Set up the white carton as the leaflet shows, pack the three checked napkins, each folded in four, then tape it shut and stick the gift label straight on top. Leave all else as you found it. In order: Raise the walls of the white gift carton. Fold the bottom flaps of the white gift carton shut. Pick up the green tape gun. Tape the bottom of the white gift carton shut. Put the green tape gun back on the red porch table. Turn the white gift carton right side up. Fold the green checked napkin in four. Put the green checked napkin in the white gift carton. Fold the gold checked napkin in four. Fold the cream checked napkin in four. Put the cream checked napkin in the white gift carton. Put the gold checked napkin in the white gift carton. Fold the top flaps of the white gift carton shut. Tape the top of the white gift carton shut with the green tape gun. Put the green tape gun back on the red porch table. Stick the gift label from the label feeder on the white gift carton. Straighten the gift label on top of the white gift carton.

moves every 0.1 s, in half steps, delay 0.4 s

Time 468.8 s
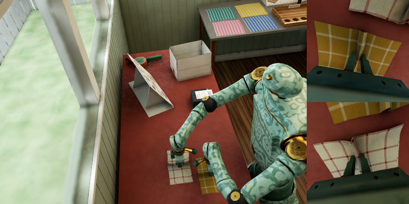C544 R505834468500600500504500400013e551770524 L545834452500600500496500600012e561770382

R500506500501500498495 L502504499
hold
hold
L500506500
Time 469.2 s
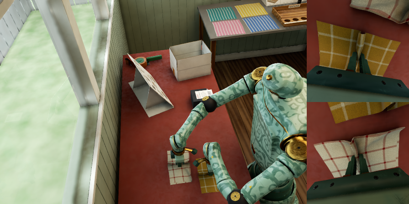C544 R505834469499600500504500400009e551770524 L545834452499600500496500600011e562770382

R502504501500500500504
hold
R500506500 L501504498
hold
hold
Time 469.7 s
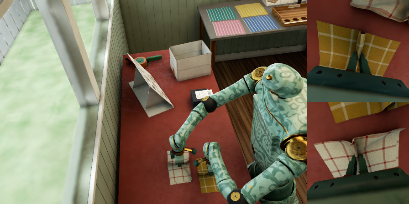C544 R505834468500600500504500400009e551770523 L545834452499600500496500600011e561770382

L500506500
hold
hold
hold
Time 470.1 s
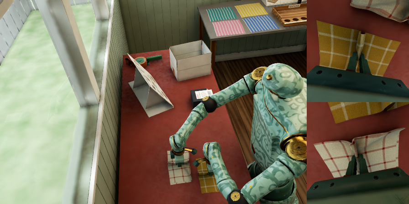C544 R505834468500600500504500400009e551770523 L545834452500600500496500600011e562770382

L501504498
hold
hold
L501506498
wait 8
L500504500
hold
L501506498
hold
hold
hold
hold
hold
hold
L501504498
hold
L500506500
hold
hold
hold
hold
L501504498
hold
hold
L501506498
hold
hold
hold
hold
R501506502500500500490 L500506500501500498495
hold
R500506500 L501504498500498500495
L501504498500498500495
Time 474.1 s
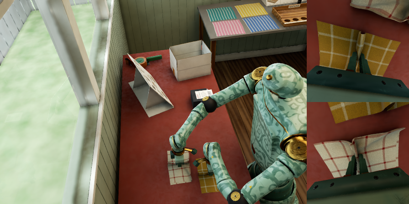C544 R505834468500600500504500400009e551770523 L545834452499600500496500600011e562770382

L500506500500500500500
hold
hold
R502506501
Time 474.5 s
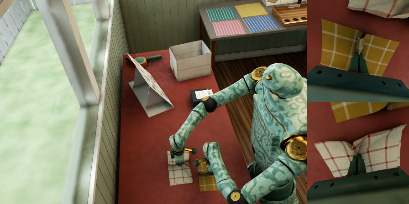C544 R505834469500600500504500400002e551770523 L545834452500600500495500600003e562770382

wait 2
R502490501 L501488498
R502472501 L501472498
R500460500 L500462500
R502458501 L502460501
R502460501 L502460501
R500460500 L502460501
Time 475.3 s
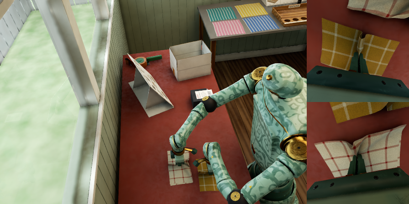C544 R505833469500600500504500400002e551770524 L545833452500600500495500600003e561769382

R502462501 L500460500
R502460499 L501460498
R502456501500502500500 L501458496500504500500
R502454501500506500500 L502456494500506500500
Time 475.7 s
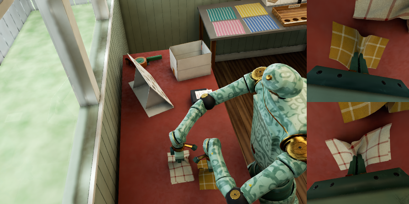C544 R505825469500600500504500400002e550766526 L545824452500600500495500600003e559763381

R501454502500506500500 L502456492501506498500
R501454502501506498500 L502456492499506498500
R501452502501508498500 L500454492498508499500e497472495
R501454502500508500500 L500456492500508500500e500476492
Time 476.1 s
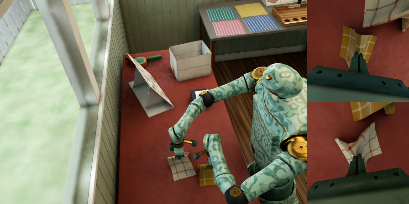C544 R505816469500600500503500400002e548762527 L545815451500600500497500600003e558757380

R501454502500506500500 L502456492500506500500e500472492
R502454501500508500500 L500454492500508500500
R503456503500518500500 L496458484500518500500
R507460504500526500500 L492464477500528500500
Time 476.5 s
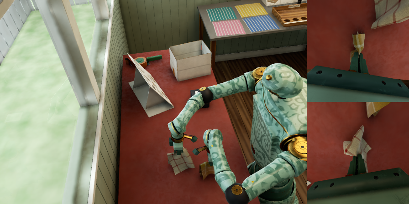C544 R505805469500600500498500400002e546756528 L545805450500600500502500600003e557750378

R508462502502530501500 L491468473500530500500
R508462502502532501500 L491466473498530499500
R510462503502530501500 L491466473498532499500
R509460505500530500500 L491466474500532500500
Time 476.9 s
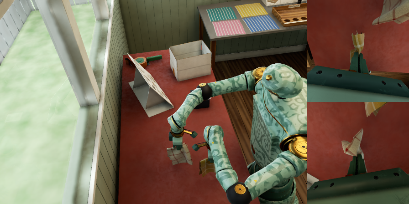C544 R505795470499600500489500401002e545750529 L544795447500600500511500599003e558744376

R507460504500532500500 L491466474500530500500
R508462502502532501500 L491466474500530500500
R508462502502530501500 L491466473500532500500e510494486
R508460502502530501500 L491466473500532500500e510496488
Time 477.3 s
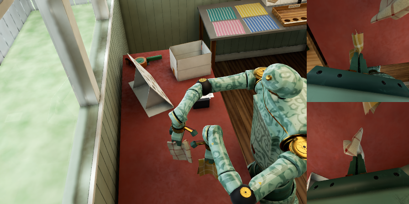C544 R507787470499600501466501406002e545742531 L542788441500600500535500594003e560740371

R507460504502532501500 L491466474500530500500
R510460503499532502500 L491464474500530500500
R510462503499530502500 L491466473498532499500
R507460504502530501500 L491466473498532501500
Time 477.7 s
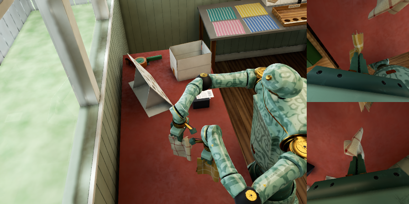C544 R508779471499600503445501417002e545734532 L540780435500600500556499583003e563738368

R507460504502530501500 L491466474499530502500
R510460503502532501500 L491464474500532500500
R510462503500532500500 L491464473500532500500e511478491
R508460502500530500500 L491466473500530500500e513472489
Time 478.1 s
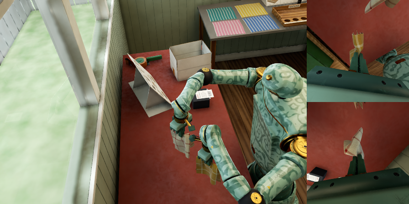C544 R510770471498600503426501432002e546726533 L538772429501600500574499567003e565736365

R510460503502530501500 L491466474500530500500e516468488
R510460503502532501500 L491466474500530500500e515468490
R510462503501530502500 L493466473498530499500e515472490
R507464504501528502500 L493466475498530501500e512476493
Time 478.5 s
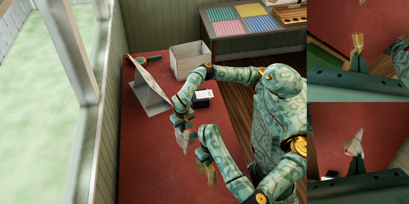C544 R512762472498600505412501452002e548718532 L535765423500600500588500547003e568732362

R506476502500518500500 L496480486499518502500e507484498
L499494496
hold
hold
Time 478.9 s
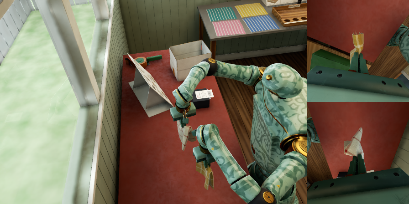C544 R513753473498600507403500474002e551709531 L533757417501600500597499524003e571725360

hold
hold
hold
hold
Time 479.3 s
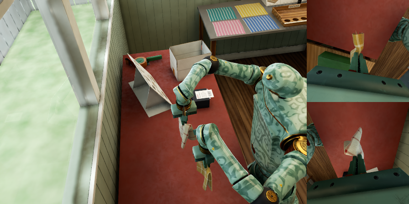C544 R514750473499600507402500482002e552707530 L532755415500600500599500517003e572723359

hold
hold
hold
hold
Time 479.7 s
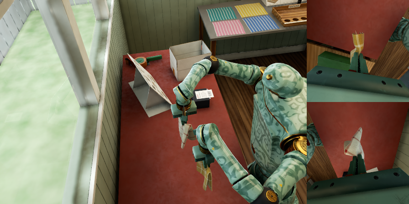C544 R514750473499600507402500482002e552707530 L532755415500600499599500517003e572723360

hold
hold
hold
hold
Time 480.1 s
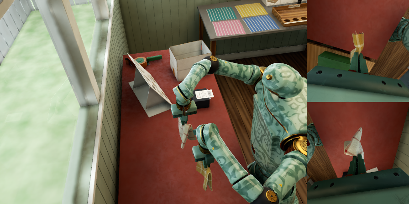C544 R514750473499600507402500482002e552707530 L532755415500600499599500517003e572723360

hold
hold
hold
B500499500
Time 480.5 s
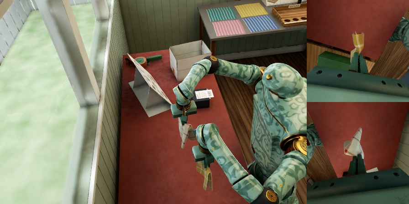C544 R514750473499600507402500482002e552707530 L532755415500600499599500517003e572723360

B499495500
B499490500
B499486501
B498482501
B497477501
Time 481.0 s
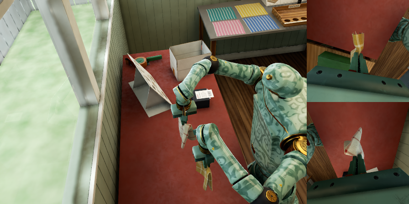C544 R514750473499600507402500482002e552707531 L532755415500600500599500517003e572723360

B497473501
B497469501
B496465501
B495462501
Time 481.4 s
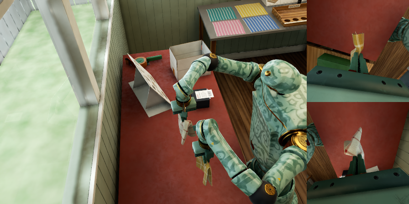C544 R514750480499600507402500482002e552707536 L533755422500600500599500517003e573723366

L502498501 B495458501
B495455502
B495451502
B495448502
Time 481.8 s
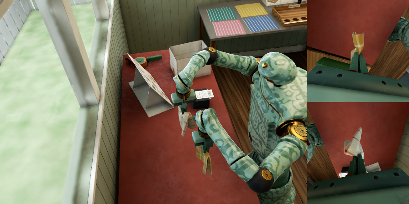C544 R515750494499600507402500481002e553707550 L534755436500600500598500517003e574723379

B494446502
B493443502
B493442502
B494440502
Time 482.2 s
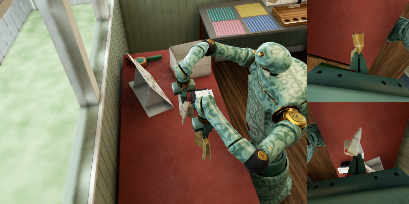C544 R517750514499600507402500481002e554707569 L536755457500600500598500518003e576723399

B493438502
B493437502
B493437502
B493436502
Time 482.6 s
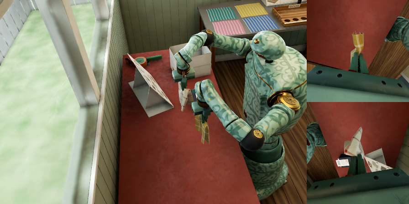C544 R519750539499600507402500480002e556707594 L538755482500600499598500518003e578723423

B493435502
B493436502
B493435502
B493436502
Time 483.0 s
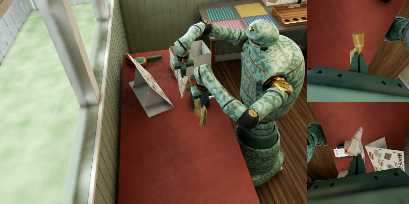C544 R520750567499600507402500480002e557707621 L540755509500600500598500519003e581723451

B493436503
B493439502
B493441502
B494442502
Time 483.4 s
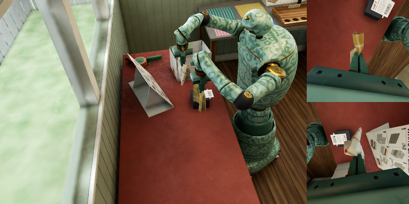C544 R522750595499600507402500479002e558707650 L542755537500600500598500520003e583723479

B494444502
B494445502
B494448502
B494451502
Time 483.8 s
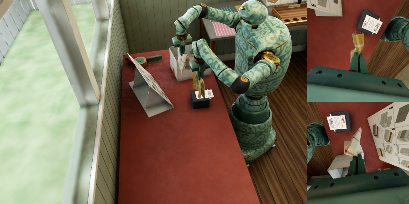C544 R523750621499600507402500478002e559707677 L544755564500600499598500520003e585723507

B495455501
B496459501
B496462502
B496466501
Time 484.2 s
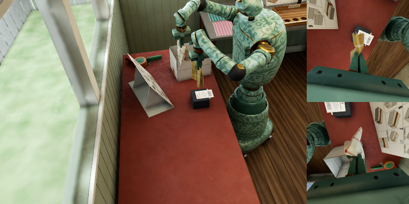C544 R524750645499600507403500478002e560707701 L545755588500600499598500521003e587723531

B496469501
B497473501
B498477501
B498482501
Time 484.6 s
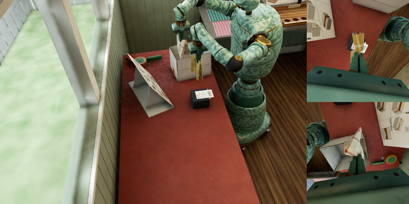C544 R525750662499600507403500477002e560707719 L546755605500600499598500521003e588723549

B498486500
B499490500
B499495500
hold
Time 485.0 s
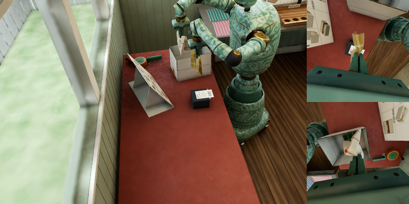C544 R525750673499600507403500477002e560707731 L546755616500600499598500522003e589723562

hold
hold
hold
hold
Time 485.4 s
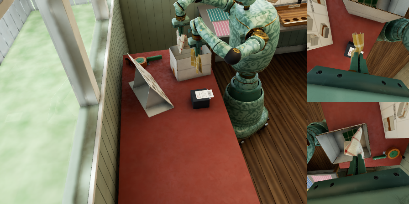C544 R525750677499600507403500477002e561707736 L547755620500600499598500522003e589723566

hold
hold
hold
hold
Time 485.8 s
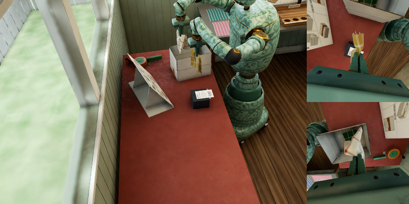C544 R525750677499600507403500477002e561707736 L547755620500600499598500522003e589723566

hold
hold
hold
hold
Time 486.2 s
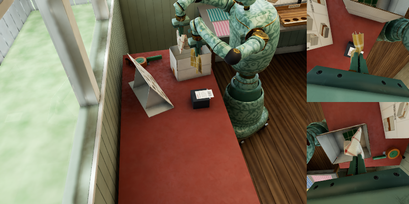C544 R525750677499600507403500477002e561707736 L547755620500600499598500522003e589723566

hold
hold
R500526500
R498554499
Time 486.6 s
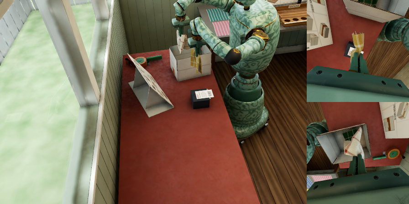C544 R525750677499600507403500477002e561707736 L547755620500600499598500522003e589723566

R498566501
R498564501
R498562501
R498562501
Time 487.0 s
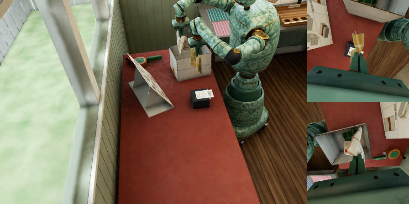C544 R525754676499600507403500477002e560708736 L547755620500600499598500522003e589723566

R498562501
R498560499
R494552498
R490544497
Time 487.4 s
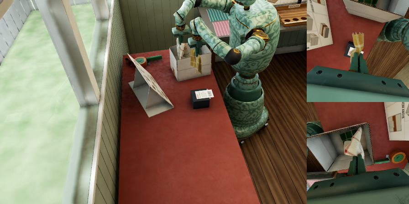C544 R524769677499600507403500477002e557717738 L547755620500600499598500522003e589723566

R490540497
R488538497
R488538497
R488538497
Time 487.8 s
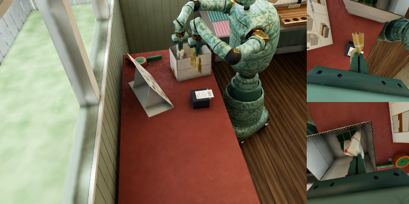C544 R523781676499600507403500477002e555725739 L547755620500600499598500522003e589723566

R488538497
R490536497
R500528500501500504500
R512520503498500506500
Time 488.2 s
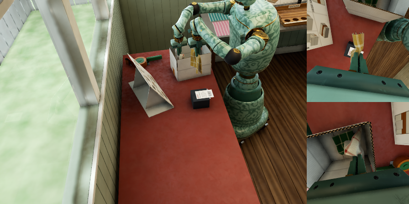C544 R521790676499600507403501477002e554731737 L547755620500600499598500522003e589723566

R515516504498500506500
R515516504498500506500
R513518504498500506500
R513518504498500506500
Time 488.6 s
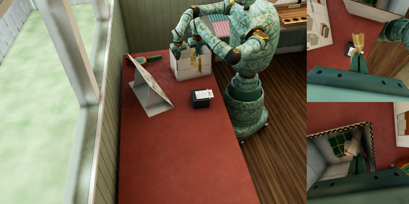C544 R520798675497600507403499477002e554736736 L547755620500600499598500522003e589723566

R515516504498500506500
R518516503498500506500
R517518505500500506500
R519520505501500504500
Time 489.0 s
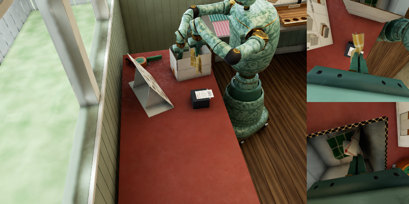C544 R523802676493600505403494477002e553738740 L547755620500600499598500522003e589723566

R519520505499500504500
R520518504498500506500
R517518505498500506500
R517520505499500504500
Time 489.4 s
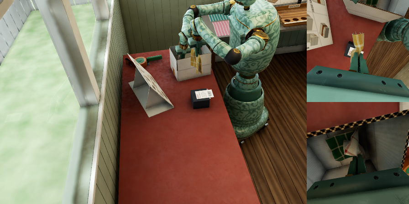C544 R526806677488599505403489477002e553740743 L547755620500600499598500522003e589723566

R520522504499500504500
R520522504499500504500
R517520505499500504500
R517520505498502506500
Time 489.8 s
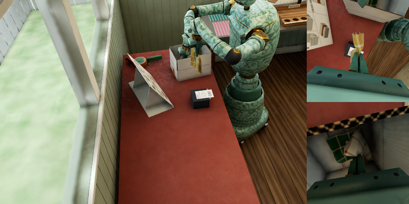C544 R530810678484599503404485477002e553742746 L547755620500600499598500522003e589723566

R519522505
R519520505501500504500
R519518505
R520516504499500502500
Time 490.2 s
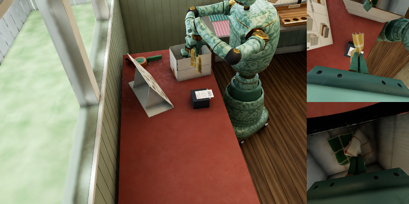C544 R534815679481598502404482477002e554745747 L547755620500600499598500522003e589723566

R520516504499500502500
R521518506499500504500
R521518506
R520516504499500502500
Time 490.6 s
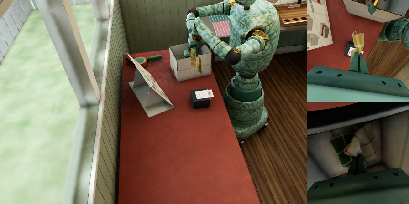C544 R538820680478598503405479477002e554747748 L547755620500600499598500522003e589723566

R518516503499500502500
R519516505
hold
R504502501
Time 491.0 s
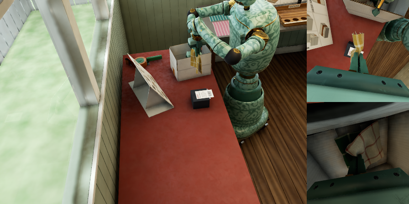C544 R543824681476597502405477478002e554749749 L547755620500600499598500522003e589723566

hold
hold
R492486498
R484474498
